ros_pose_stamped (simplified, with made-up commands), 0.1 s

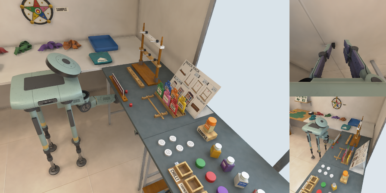R 758 -79 109, 4 33 -94, -97 23 4, 36. Base. Camera 85 -1321 1772, 39 68 -62, 90 -43 9
pose: {position: {x: 0.7582, y: -0.0790, z: 0.1092}, orientation: {x: -0.610, y: 0.774, z: 0.118, w: 0.121}}
gripper: {position: 0.0357}
base: {forward: 0.0000, left: 0.0000, turn_left: 0.000}

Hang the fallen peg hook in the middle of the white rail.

pose: {position: {x: 0.7866, y: -0.0550, z: 0.0872}, orientation: {x: -0.644, y: 0.746, z: 0.120, w: 0.124}}
base: {forward: 0.0001, left: 0.0000, turn_left: 0.000}
